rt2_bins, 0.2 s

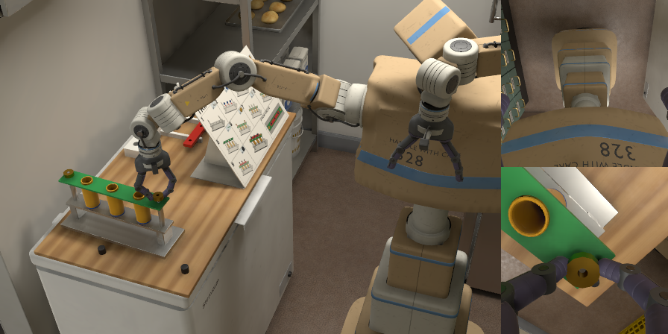R 310 -699 199, 0 -1 -100, -62 79 -1, 21, tips 0 -20 145, 0 17 145. L 285 -10 434, 0 0 -100, 0 -100 0, 126, tips 0 75 146, 0 -74 147. Base. Camera 1487 87 1390, -72 -31 -63, -36 93 -5

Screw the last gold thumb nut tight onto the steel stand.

0 128 129 129 128 128 38 243 128 128 128 128 128 128 128 128 128 128 128 128 0 128 128 128 128 128 128 128 128 128
